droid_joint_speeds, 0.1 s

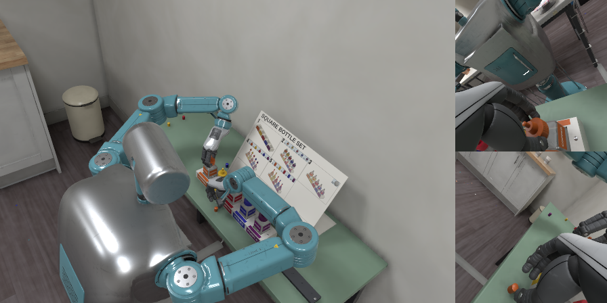R joints 111 21 -93 111 96 -50 0, 406 63 53, 0 0 -100, 0 100 0, 25, tips 15 27 124, 24 67 125, 6 66 125. L joints 111 39 -87 80 131 -108 -101, 478 207 106, 0 -1 -100, 88 48 0, 25, tips 16 -28 124, 24 -67 125, 6 -67 125. Torso joints 198. Base. Camera -148 -657 1092, 47 58 -66, 81 -59 6

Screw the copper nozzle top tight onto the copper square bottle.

[0.00, -0.01, -0.01, 0.00, -0.01, 0.00, 0.01, 0.74, 0.000, 0.000, 0.000, 0.000, 0.000, 0.000, 0.000, 0.000, 0.000, 0.40, -0.34, -0.68, -0.10, 0.01, -0.28, -1.35, 0.90, 0.000, 0.000, 0.000, 0.000, 0.000, 0.000, 0.000, 0.000, 0.000, 0.003, 0.000, 0.000, 0.00]
